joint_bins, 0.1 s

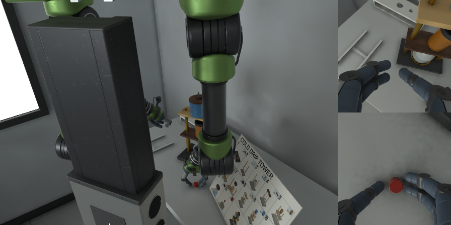R joints -27 -6 72 42 -68 66, 342 -14 738, 14 4 -99, 52 -86 4, 33, tips 0 -25 145, 12 25 146, -12 25 146. L joints 5 -26 122 46 -72 66, 420 170 971, 58 0 -82, 0 -100 0, 12, tips 0 15 145, 12 -14 146, -12 -14 147. Torso joints 767. Base. Camera -574 -484 1690, 74 46 -48, 48 -87 -10

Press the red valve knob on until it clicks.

128 128 128 128 128 128 62 128 131 128 128 124 128 128 125 128 128 128 128 128 128 128 25 128 128 128 128 128 128 128 128 128 128 128 128 128
